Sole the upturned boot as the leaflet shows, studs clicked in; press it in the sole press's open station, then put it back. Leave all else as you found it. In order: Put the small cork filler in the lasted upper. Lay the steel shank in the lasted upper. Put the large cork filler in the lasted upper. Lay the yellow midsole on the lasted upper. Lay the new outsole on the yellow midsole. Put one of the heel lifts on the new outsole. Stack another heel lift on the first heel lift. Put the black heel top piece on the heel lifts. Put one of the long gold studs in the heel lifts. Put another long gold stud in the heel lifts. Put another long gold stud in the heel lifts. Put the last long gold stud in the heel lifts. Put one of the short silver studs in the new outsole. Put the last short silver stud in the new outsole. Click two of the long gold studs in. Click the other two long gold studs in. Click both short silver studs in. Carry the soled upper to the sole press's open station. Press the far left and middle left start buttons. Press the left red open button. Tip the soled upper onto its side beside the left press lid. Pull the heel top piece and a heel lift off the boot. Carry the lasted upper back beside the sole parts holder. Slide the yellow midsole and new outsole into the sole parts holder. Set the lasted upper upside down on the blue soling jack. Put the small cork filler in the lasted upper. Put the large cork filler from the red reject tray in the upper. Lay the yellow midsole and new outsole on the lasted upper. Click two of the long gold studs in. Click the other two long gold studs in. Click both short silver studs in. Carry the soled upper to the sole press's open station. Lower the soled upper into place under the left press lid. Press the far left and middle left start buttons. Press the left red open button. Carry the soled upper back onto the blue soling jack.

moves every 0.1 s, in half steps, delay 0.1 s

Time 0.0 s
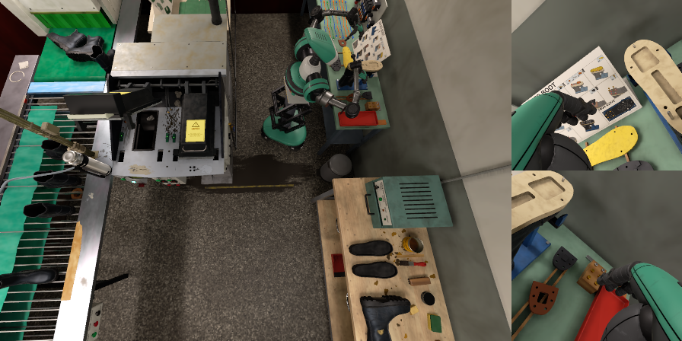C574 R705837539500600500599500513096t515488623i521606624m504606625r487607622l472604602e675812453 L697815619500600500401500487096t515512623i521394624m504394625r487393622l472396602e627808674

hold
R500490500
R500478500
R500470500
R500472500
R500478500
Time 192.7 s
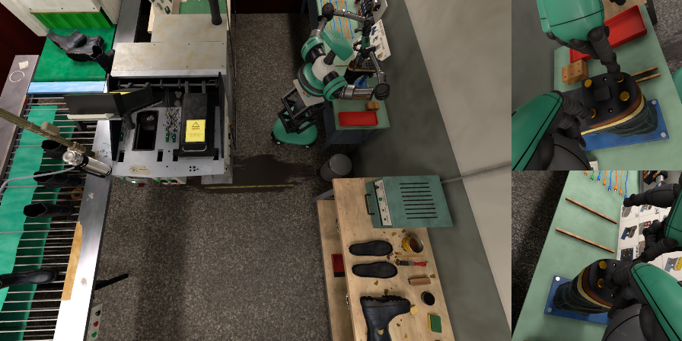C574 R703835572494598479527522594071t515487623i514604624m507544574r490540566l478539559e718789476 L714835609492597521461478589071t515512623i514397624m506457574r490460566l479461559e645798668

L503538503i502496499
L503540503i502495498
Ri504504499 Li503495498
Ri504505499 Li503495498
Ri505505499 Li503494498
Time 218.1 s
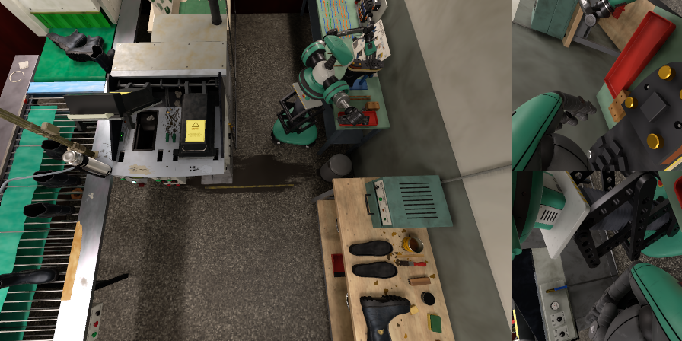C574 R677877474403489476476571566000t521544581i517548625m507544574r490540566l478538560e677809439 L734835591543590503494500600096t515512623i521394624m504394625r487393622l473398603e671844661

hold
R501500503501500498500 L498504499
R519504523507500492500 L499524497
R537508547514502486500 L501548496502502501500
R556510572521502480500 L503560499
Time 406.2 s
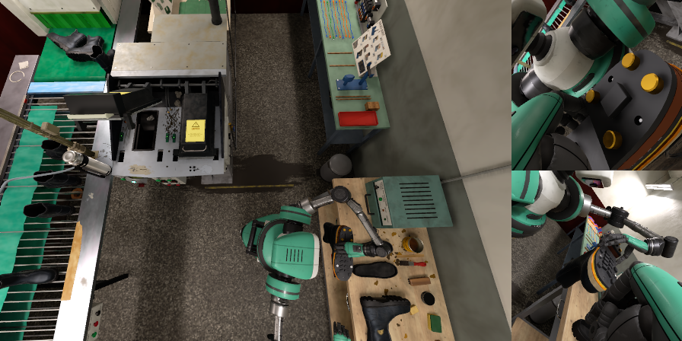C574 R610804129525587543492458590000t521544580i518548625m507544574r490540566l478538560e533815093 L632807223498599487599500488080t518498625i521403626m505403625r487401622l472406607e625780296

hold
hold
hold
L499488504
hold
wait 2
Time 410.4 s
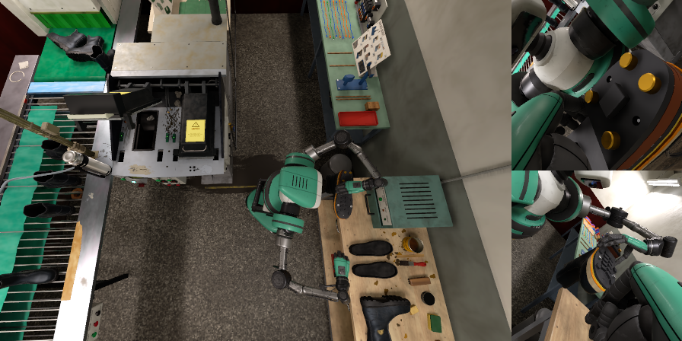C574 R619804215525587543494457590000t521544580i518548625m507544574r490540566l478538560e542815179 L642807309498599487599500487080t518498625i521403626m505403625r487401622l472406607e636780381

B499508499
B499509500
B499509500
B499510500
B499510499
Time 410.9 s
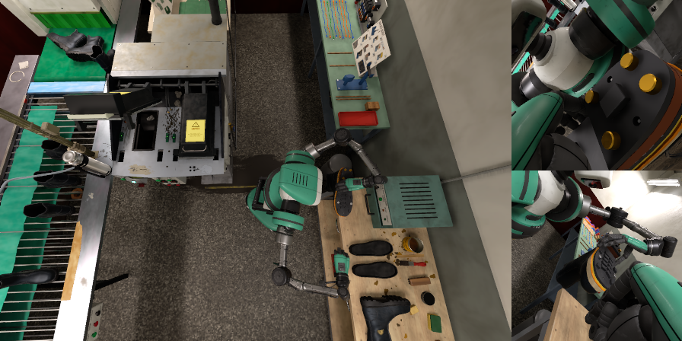C574 R620804219525587543494457590000t521544580i518548625m507544574r490540566l478538560e542815184 L643807313498599487599500487080t518498625i521403626m505403625r487401622l472406607e637780386

B499510500
B499510500
B499511500
B499512499
B499512500
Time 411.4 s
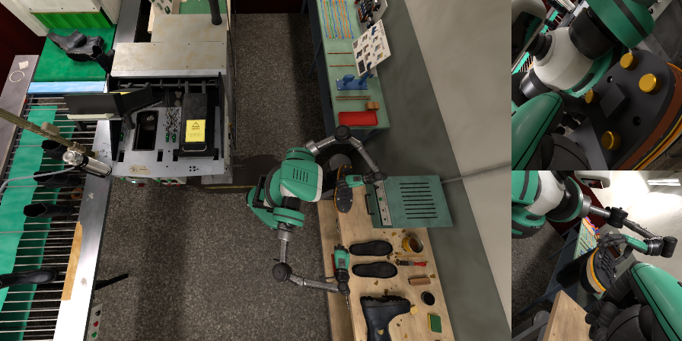C574 R620804224525587543494457590000t521544580i517548625m507544574r490540566l478538560e543815189 L644808318498599487599500487080t518498625i521403626m505403625r487401622l472406607e638780391

B498511500
B498511500
B499511499
B499512499
B499512500
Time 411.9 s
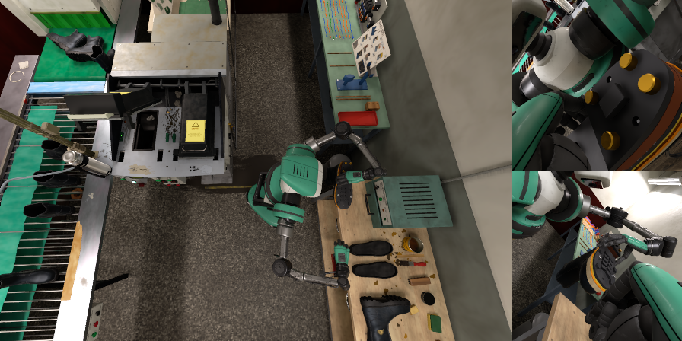C574 R621804230525587543494457590000t521544580i517548625m507544574r490540566l478538560e543815195 L644807324498599487599500487080t518498625i521403626m505403625r487401622l472406607e639780397

L499490502 B499512500
B499511500
B499511499
B498511500
B499511500
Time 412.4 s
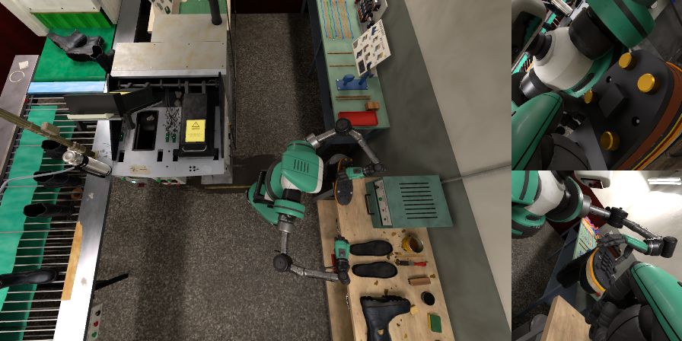C574 R622804236525587543495457590000t521544580i518548625m507544574r490540566l478538560e544815201 L645808330498599487599500487080t518498625i521403626m505403625r487401622l472406607e639780403

B499511500
B499510499
B498510500
B499510500
B499510500
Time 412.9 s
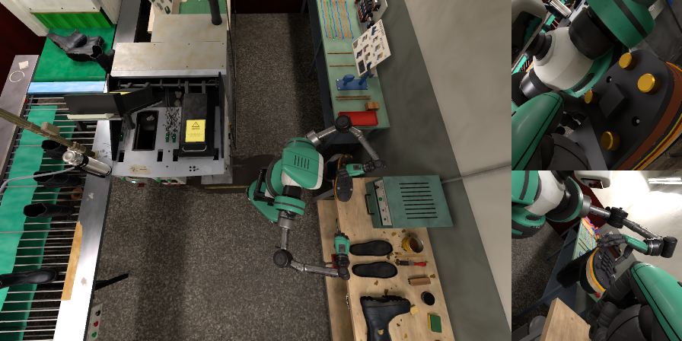C574 R623804241525587543495457590000t521544580i518548625m507544574r490540566l478538560e544815206 L646808335498599487599501486080t518498625i521403626m505403625r487401622l472406607e640780408

B499509499
B499508500
B500508500
B499507500
B499507499
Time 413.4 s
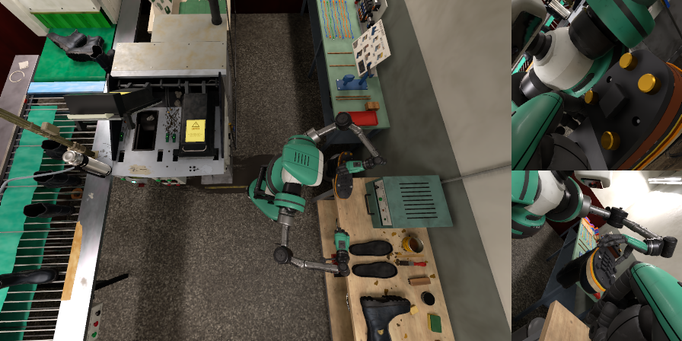C574 R623804246526587543495457590000t521544580i518548625m507544574r490540566l478538560e545815211 L647808340498599487599500486080t518498625i521403626m505403625r487401622l472406607e641780412

B499506500
B500506500
Lt501446488 B499505500
B499505500
B500504500
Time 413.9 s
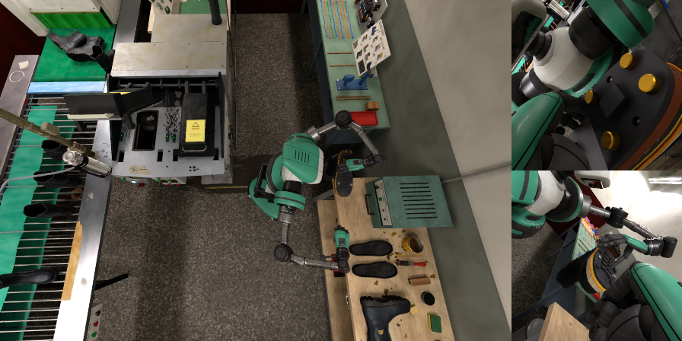C574 R623804249526587543495457590000t521544580i517548625m507544574r490540566l478538560e545815214 L647808343498599487599500486080t518498625i521403626m505403625r487401622l472406607e641780415

B500503500
B500502500
B500502500
hold
hold
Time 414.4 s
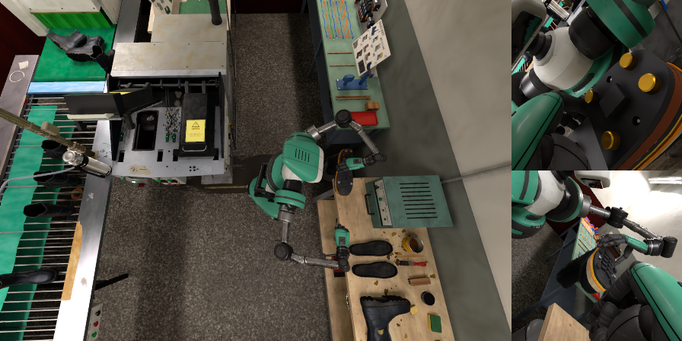C574 R624804250526587543495457590000t521544580i517548625m507544574r490540566l478538560e546815216 L647808344498599487599500486080t518498625i521403626m505403625r487401622l472406607e642780417

B499502500
B499505500
B499510500
B499515499
B498520499
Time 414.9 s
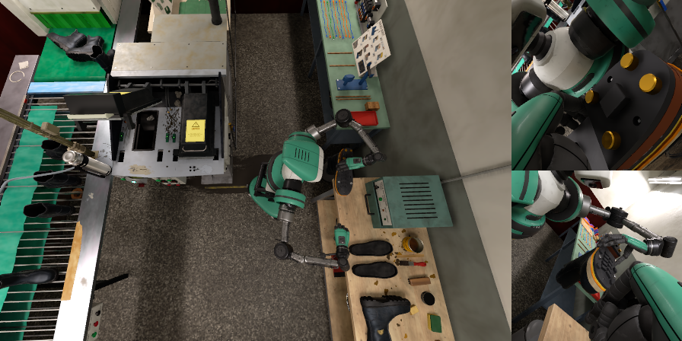C574 R624804252526587543495457590000t521544580i517548625m507544574r490540566l478538560e546815218 L647807345498599487599500486080t518498625i521403626m505403625r487401622l472406607e642780419

B497524499
B497528500
B496533499
B496537499
B495541499
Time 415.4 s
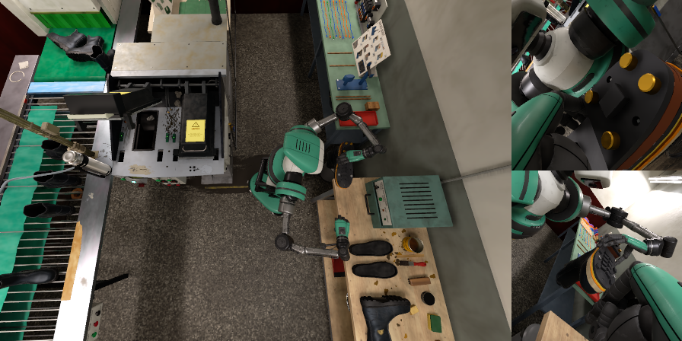C574 R625804265526587543495457590000t521544580i517548625m507544574r490540566l478538560e547815231 L649807358498599487599500486080t518498625i521403626m505403625r487401622l472406607e644780432

B495545499
B495548498
B495551498
B494555499
B494558499
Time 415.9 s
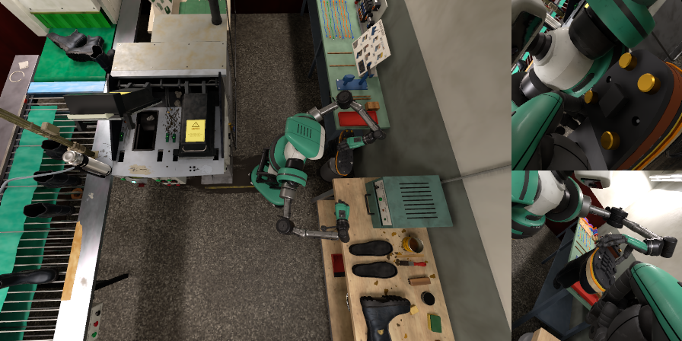C574 R628804288526587543496457590000t521544580i518548625m507544574r490540566l478538560e550815254 L653808382498599487599500485080t518498625i521403626m505403625r487401622l472406607e648780454

B494560498
B494562498
B493564498
B493566498
B493567498
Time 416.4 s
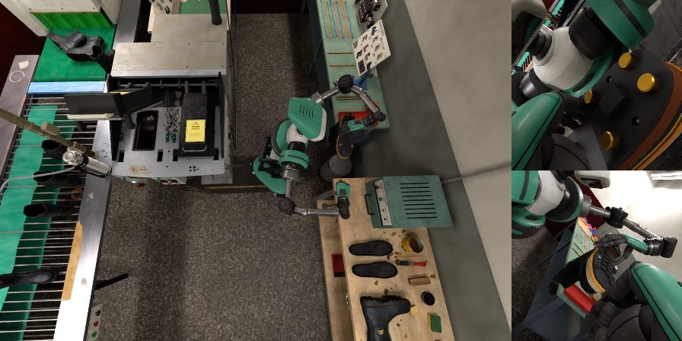C574 R632804319526587542496457590000t521544580i518548625m507544574r490540566l478538560e554815285 L657808412497599487599500485080t518498625i521403626m505403625r487401622l472406607e653780485

B493568498
B492568498
B492568498
B493568499
B493568499
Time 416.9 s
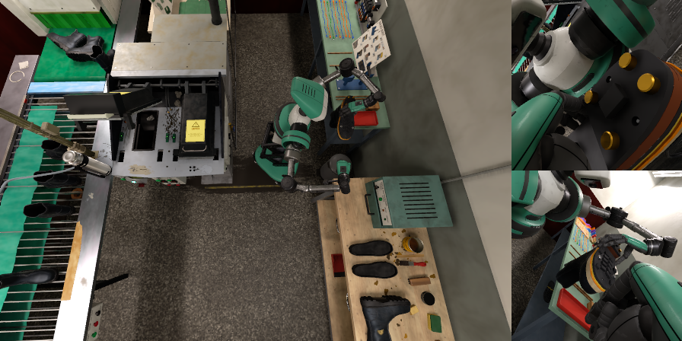C574 R637804353526587542497457590000t521544580i518548625m507544574r490540566l478538560e558815320 L663808446497599487599501484080t518498625i521403626m505403625r487401622l472406607e658780519

B493567498
B493566498
B493565498
B493563498
B493560498
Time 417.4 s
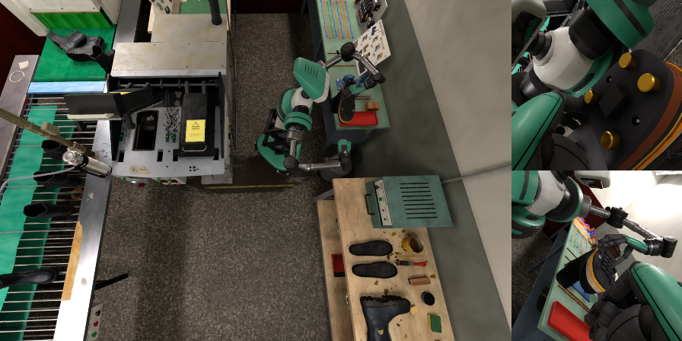C574 R642804387527587542497457590000t521544580i518548625m507544574r490540566l478538560e563815354 L668808480497599487599500484080t518498625i521403626m505403625r487401622l472406607e664780553

B494558499
B494556499
B495553498
B495549498
B495545499
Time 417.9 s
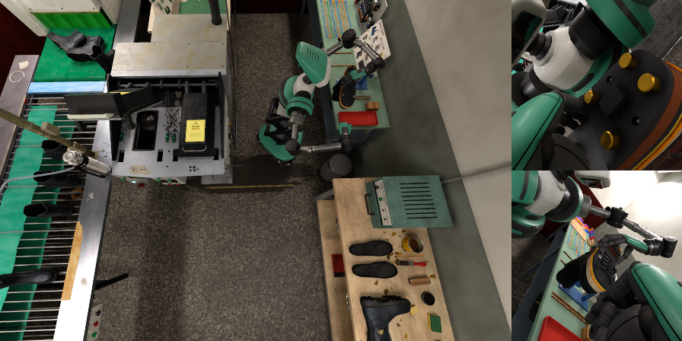C574 R646804416527587542498457590000t521544580i517548625m507544574r490540566l478538560e567815384 L673808509497599487599500483080t518498625i521403626m505403625r487401622l472406607e670780582

B495542499
B496538499
B497534499
B497529499
B497525499
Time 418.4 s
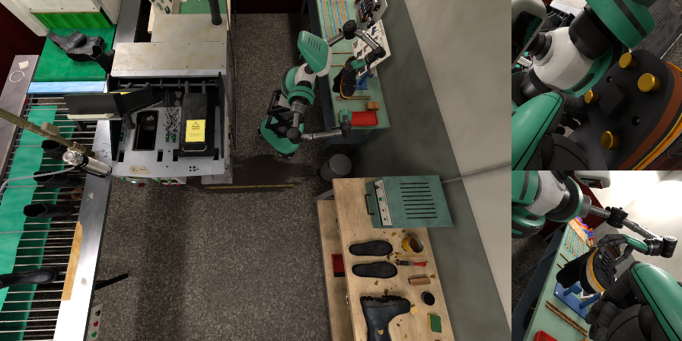C574 R649804437527587542498457590000t521544580i518548625m507544574r490540566l478538560e570815404 L677808530497599487598500483080t518498625i521403626m505403625r487401622l472406607e674780602

B498520499
B498516500
B499511500
B499506500
hold
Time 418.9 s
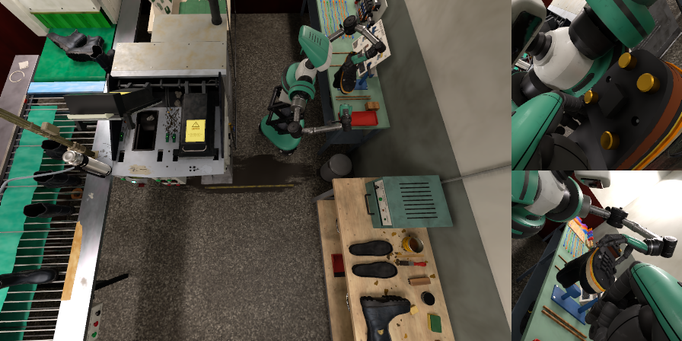C574 R651804446527587542498457590000t521544580i518548625m507544574r490540566l478538560e572815414 L678808539497599487598500482080t518498625i521403626m505403625r487401622l472406607e675780612

hold
hold
hold
hold
hold
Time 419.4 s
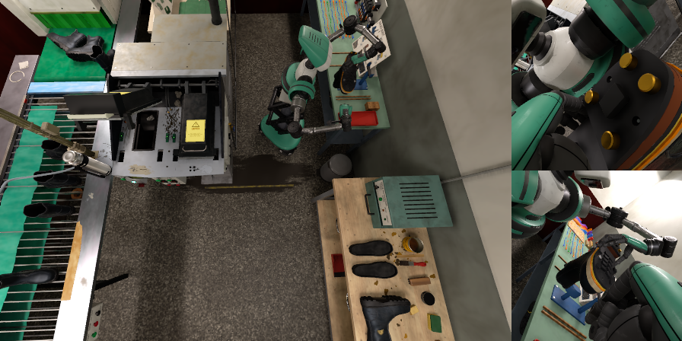C574 R651804446527587542498457590000t521544580i518548625m507544574r490540566l478538560e572815415 L678808539497599487598500482080t518498625i521403626m505403625r487401622l472406607e676780612

hold
L509492510500490500500
L522494521500480500500
L532496532500472500500
L535496536500472500500
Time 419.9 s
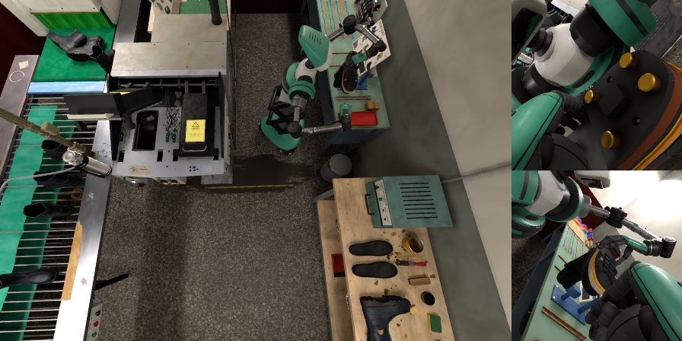C574 R651804446527587542498457590000t521544580i518548625m507544574r490540566l478538560e572815415 L681808541498599487599500489080t518498625i521403626m505403625r487401622l472406607e675781615

L535496536500470500500
L532494532500470500500
L533494530500470500500
L533496530500472500500
L534496533500472500500
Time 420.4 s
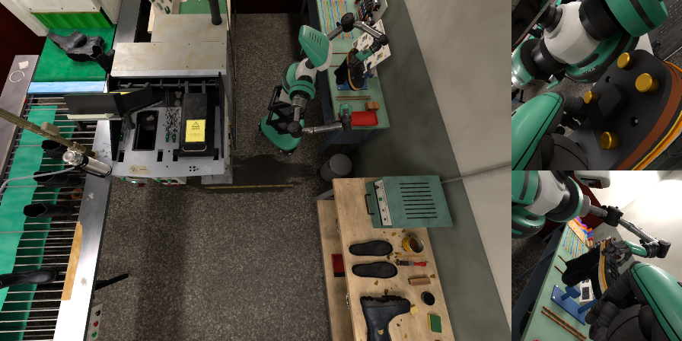C574 R651804446527587542498457590000t521544580i518548625m507544574r490540566l478538560e572815415 L690810549501599487599501515080t518498625i521403626m505403625r487401622l472406607e673784623

L534496533500470500500
L534496533501470498500
L534504533501470498500t502446488
L535510531500470500500
L537510532500470500500
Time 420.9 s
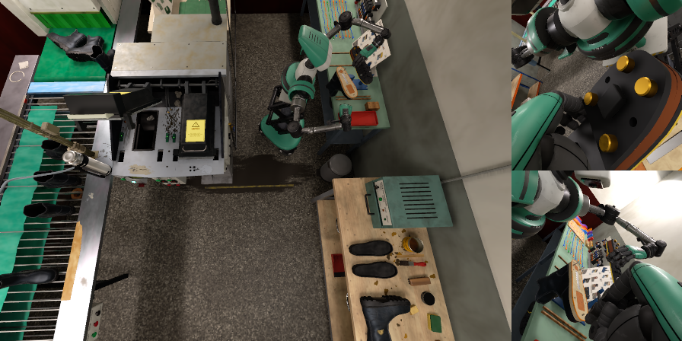C574 R651804446527587542498457590000t521544580i518548625m507544574r490540566l478538560e572815415 L700810557506599487591500540080t518498625i521403626m505403625r487401622l472406607e670786630

L537506532500472500500
L535502531500472500500
L533502530501470498500
L533502530501470498500
L535502531500470500500
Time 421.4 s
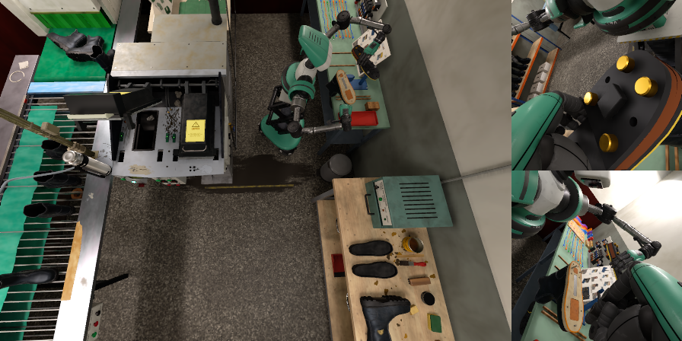C574 R651804446527587542498457590000t521544580i517548625m507544574r490540566l478538560e572815415 L710813565508599489578500563080t518498625i521403626m505403625r487401622l472406607e668789636

L537502532500472500500
L537502532498472499500
L535502531499470497500
L533502530501470498500
L535500531500470500500
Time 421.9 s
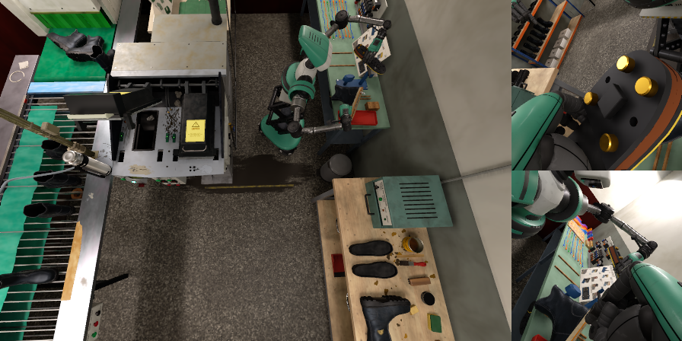C574 R651804446527587542498457590000t521544580i517548625m507544574r490540566l478538560e572815415 L719815573511599491559500581080t518498625i521403626m505403625r487401622l472406607e666791639

L536502529500470500500
L535502531500472500500
L535502531501472498500
L535502531501470498500
L536502529500470500500
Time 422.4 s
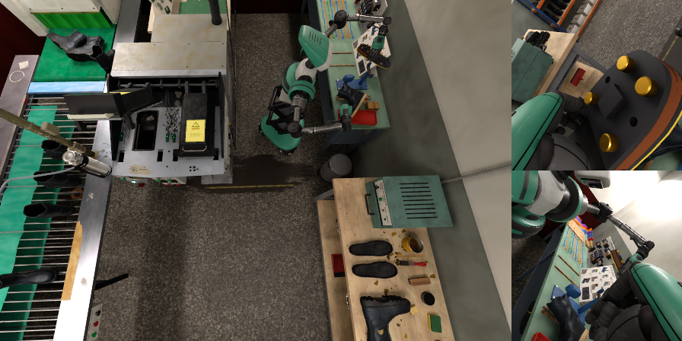C574 R651804446527587542498457590000t521544580i518548625m507544574r490540566l478538560e572815415 L729816581513599495536500593080t518498625i521403626m505403625r487401622l472406607e664792642

L534502529500470500500
L535502531501470498500
L533502530501472498500
L530500527499474497500
L526500521498480499500
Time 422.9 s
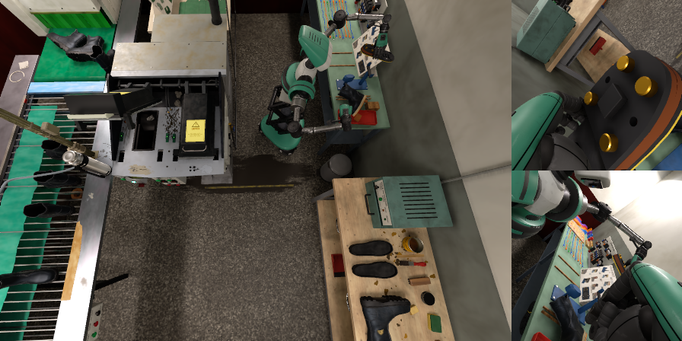C574 R651804446527587542498457590000t521544580i518548625m507544574r490540566l478538560e572815415 L739818589514599499510500600080t518498625i521403626m505403625r487401622l472406607e664793643

L515498512500488500500
L505496504
hold
hold
hold
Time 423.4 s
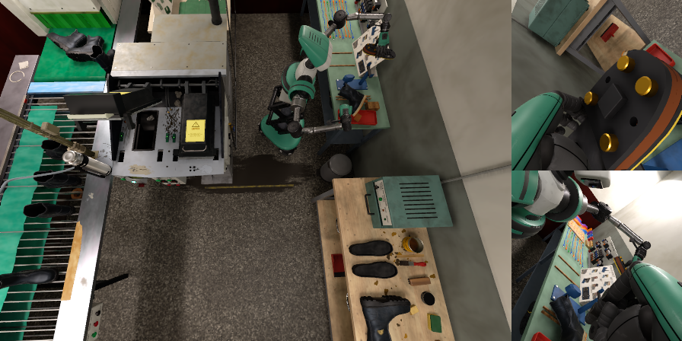C574 R651804446527587542498457590000t521544580i517548625m507544574r490540566l478538560e572815415 L743818592514599500499500600080t518498625i521403626m505403625r487401622l472406607e664793643

hold
hold
L499494497
hold
hold
hold
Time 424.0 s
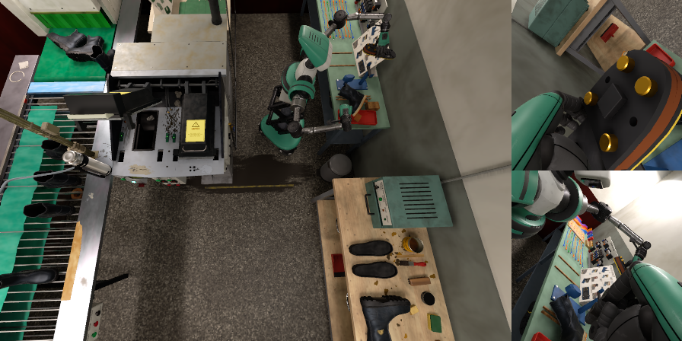C574 R651804446527587542498457590000t521544580i518548625m507544574r490540566l478538560e572815415 L743818592514599500500500600080t518498625i521403626m505403625r487401622l472406607e664793643

L489508517501490498500
L480520533501480496500
L474530544501472496500
L471532546501472496500
L471532546501470496500
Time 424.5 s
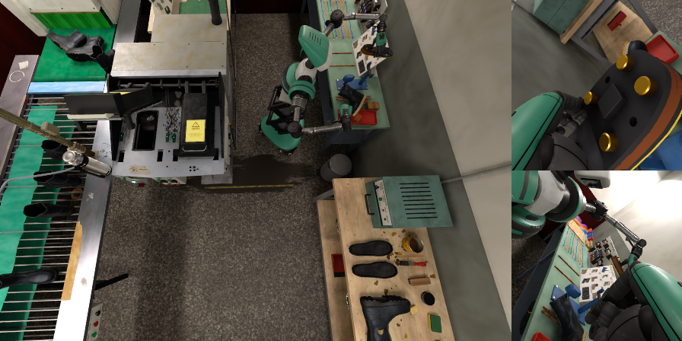C574 R651804446527587542498457590000t521544580i517548625m507544574r490540566l478538560e572815415 L740822597516599502488500599080t518498625i521403626m505403625r487401622l472406607e658798650

L472532545503470497500
L472532545503470497500
L472534545501472496500
L473532547501472496500
L473534547503472497500
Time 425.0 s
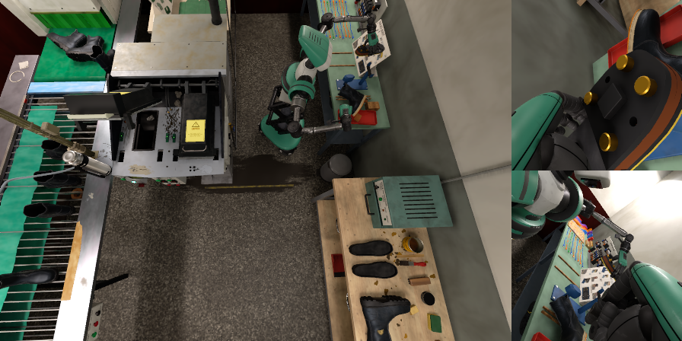C574 R651804446527587542498457590000t521544580i517548625m507544574r490540566l478538560e572815415 L733832610518598508462499593080t518498625i521403626m505403625r487401622l472406607e646812660

L471532546503470499500
L472532545503470499500
L472532545503470497500e457558506
L471534546503472497500e455552504
L471534546503472497500
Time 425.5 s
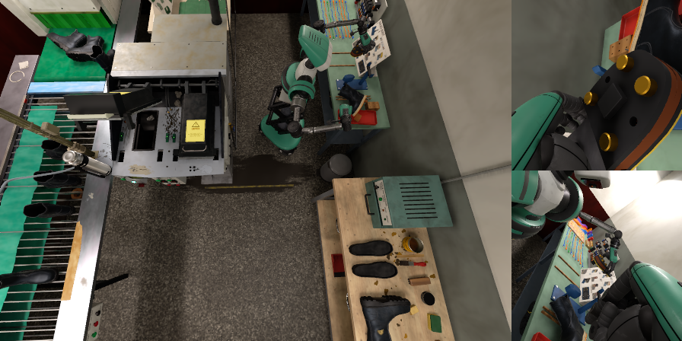C574 R651804447527587542498457590000t521544580i518548625m507544574r490540566l478538560e572815415 L726842622518597515440499580080t518498625i521403626m505403625r487401622l472406607e635830663

L471534546503470497500
L473534545503470497500
L473534545503470497500
L473536545503472497500
L473538545503472497500
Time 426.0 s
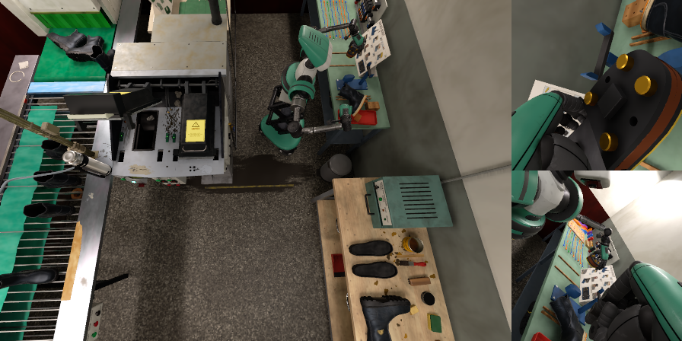C574 R651804447527587542498457590000t521544580i517548625m507544574r490540566l478538560e572815415 L720851634516596521421500561080t518498625i521403626m505403625r487401622l472406607e623843662

L475546546503470499500
L478550545503470497500
L482556545503472497500e456522487
L486558542503474499500
L489560539504476500500
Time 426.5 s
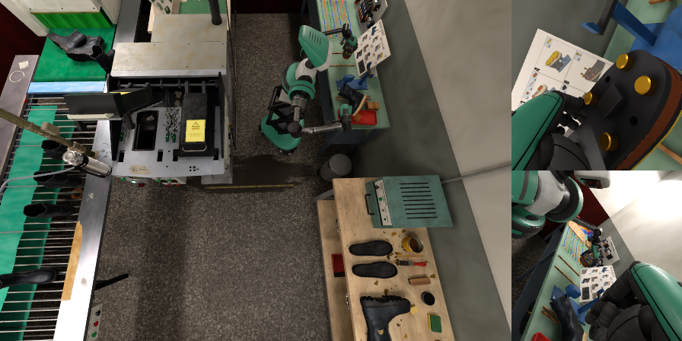C574 R651804447527587542498457590000t521544580i518548625m507544574r490540566l478538560e572815415 L714864646512596526408501539080t518498625i521403626m505403625r487401622l472406607e611851659

L492562536504476500500
L496564533503478499500
L498566532503480499500
L499566530503482499500
L500566528503482499500
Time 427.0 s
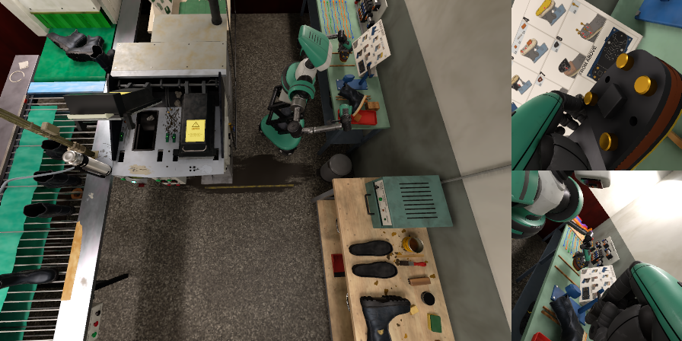C574 R651804447527587542498457590000t521544580i518548625m507544574r490540566l478538560e572815415 L713882656507595530402501519080t518498625i521403626m505403625r487401622l472406607e605856655

L503566525503482499500e496510494
L503566525503484499500
L502560522503486499500
L501550520503488499500m499517499r501508501
L500528511502492501500
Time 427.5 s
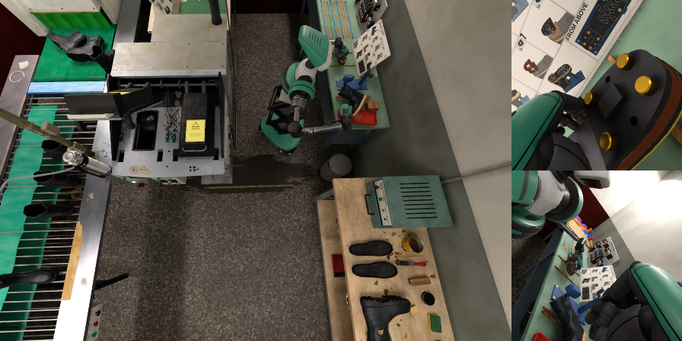C574 R651804447527587542498457590000t521544580i518548625m507544574r490540566l478538560e572815415 L714899663502595532400501504080t518498625i521403626m505403625r487401622l472406607e604859653

hold
hold
hold
hold
L500504500
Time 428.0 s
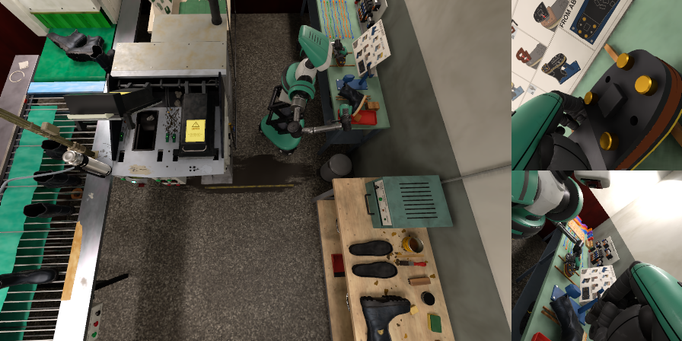C574 R651804447527587542498457590000t521544580i517548625m507544574r490540566l478538560e572815415 L714904664501595533400501500080t519498625i521403626m504403625r487401622l472406607e604860652

L501514498
L499520497
L499520497
L498520499
L499516497
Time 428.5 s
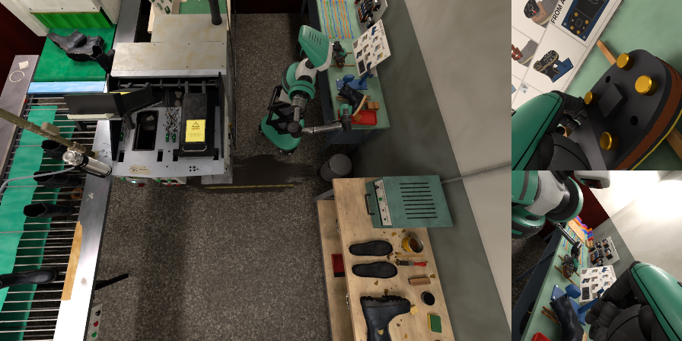C574 R651804447527587542498457590000t521544580i518548625m507544574r490540566l478538560e572815415 L714909664501595533400501500080t519498625i521403626m504403625r487401622l472406607e604861652

L499508497
L499506497500500500500
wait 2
L500502500t500446488m501516499r501507501
Lt500458494i500522501m501512500r501505501
Lt500485500i500507501m500504500r500502500
L500500500t500501500i500499500m499500500r500499500
Lt500501500m499499500r500499500l500499499
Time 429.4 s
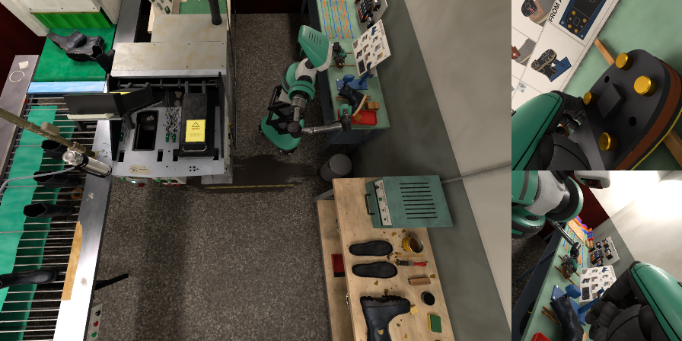C574 R651804446527587542498457590000t521544580i517548625m507544574r490540566l478538560e572815415 L714910664501595533400502500081t518498625i520403626m504403625r487401622l472406607e604862651

Lt500501500i500499500m500498500r500498500l500498499
L498500499t500501500i500499500m500497500r500497500l500497499
Lt500506500i500495499m500495500r500494500l500494497
Lt498511498i501494499m500493500l500491495
Li501494498
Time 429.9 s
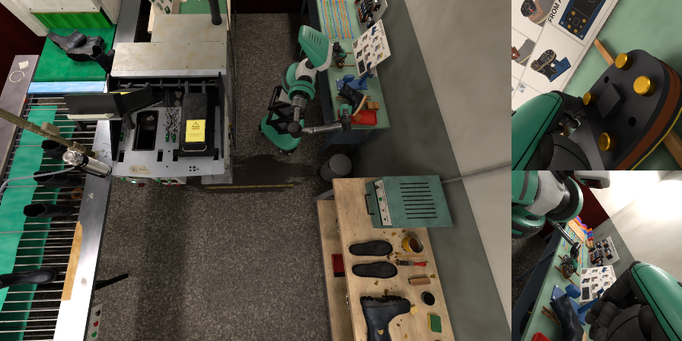C574 R651804446527587542498457590000t521544580i518548625m507544574r490540566l478538560e572815415 L714910664501595533400501500090t518503625i520399625m503399625r487397622l472402606e604862651

Lt498505499i501496499
Li501498499l499496498
Lm501500500r501499500
hold
Li501498499
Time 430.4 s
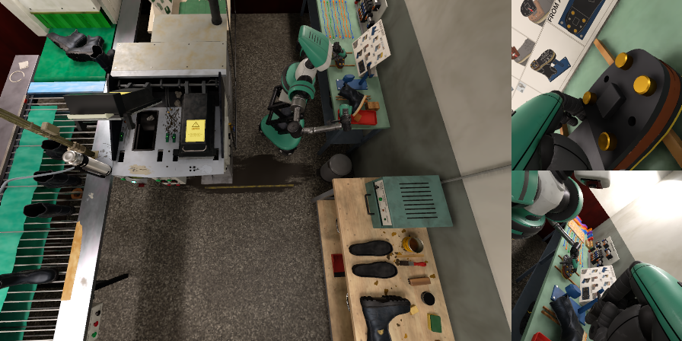C574 R651804446527587542498457590000t521544580i518548625m507544574r490540566l478538560e572815415 L714910664501595533400501500096t516512623i521394624m504394625r487393622l472396603e604862651

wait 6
Li500497499
hold
hold
Li499500500
Li500502501
Li500502501
hold
hold
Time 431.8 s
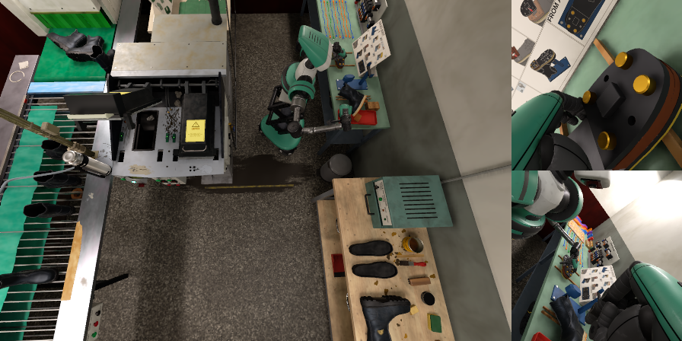C574 R651804446527587542498457590000t521544580i518548625m507544574r490540566l478538560e572815415 L714910664501595533400501500096t515512623i521394624m504394625r488393622l472395602e604862651

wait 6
L500496500
L500478500
L500458500
L500446500
L500444500
L498444499e502482512
